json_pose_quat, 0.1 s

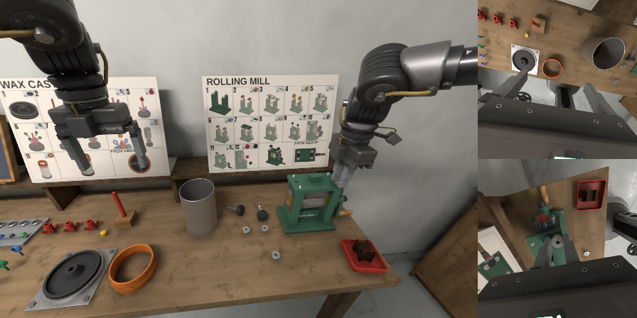R 508 -328 187, 0 0 -100, -100 0 0, 23. L 486 227 293, 0 0 -100, 0 -100 0, 110. Base. Camera 140 -9 497, 85 -8 -52, -10 -100 0
{"right": {"position": [0.508, -0.328, 0.187], "rotation": [0.000, 0.707, -0.707, 0.002], "gripper": 0.023}, "left": {"position": [0.486, 0.227, 0.293], "rotation": [0.000, 1.000, 0.000, 0.000], "gripper": 0.110}, "base": [0.000, 0.000, 0.000]}

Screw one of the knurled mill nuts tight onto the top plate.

{"right": {"position": [0.509, -0.328, 0.187], "rotation": [0.000, 0.706, -0.708, 0.002], "gripper": 0.012}}
